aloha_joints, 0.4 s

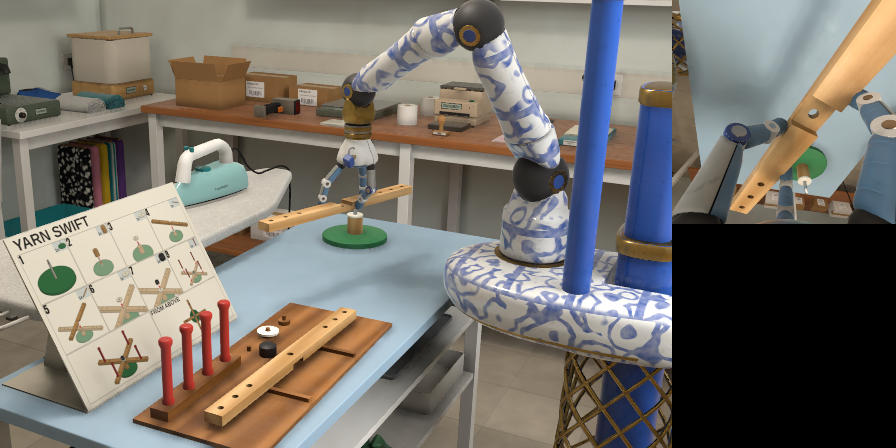R joints -56 25 -61 114 27 57 -2, 450 44 959, -2 1 -100, 96 -28 -2, 89, tips 0 -4 144, 65 41 145, -65 41 145. Torso joints 503. Base. Camera -321 1633 1465, 44 -85 -30, -89 -46 2
[-0.977, 0.434, -1.061, 1.985, 0.465, 1.003, -0.032, 0.63, 0.000, -0.004, 0.144, 0.065, 0.041, 0.145, -0.065, 0.041, 0.145, 0.503, 0.000, 0.000, 0.000]

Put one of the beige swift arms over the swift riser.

[-0.610, 0.560, -1.020, 1.789, 0.534, 1.120, -0.245, 0.52, 0.000, 0.008, 0.137, 0.062, 0.033, 0.146, -0.061, 0.033, 0.147, 0.503, 0.000, 0.000, 0.000]
